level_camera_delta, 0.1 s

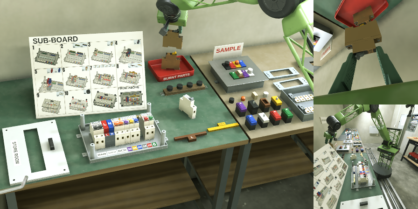R 118 948 1719, 12 82 55, -98 1 20, 45. Base. Camera 1165, 3 61 79, 100 -5 0

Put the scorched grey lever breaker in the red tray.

R501552509500487500491 B500500500
